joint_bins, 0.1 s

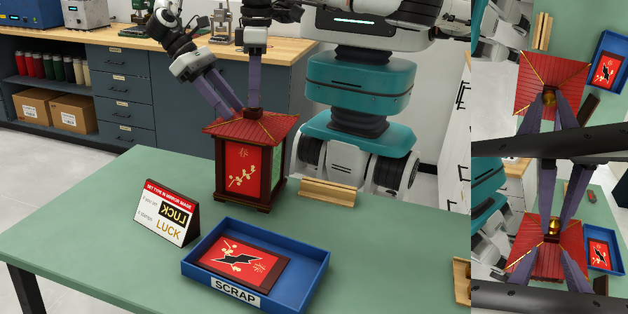R joints -48 130 27 103 -14 55 79, 409 -173 221, -14 69 -71, 98 21 0, 51. L joints 100 -9 -85 75 -82 96 -155, 397 -120 255, 0 0 -100, 86 52 0, 28. Torso joints 403. Base. Camera 1132 348 555, -72 -51 -46, -58 81 1

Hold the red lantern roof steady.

128 128 128 128 128 128 128 102 128 128 128 128 128 128 122 77 128 128 128 128
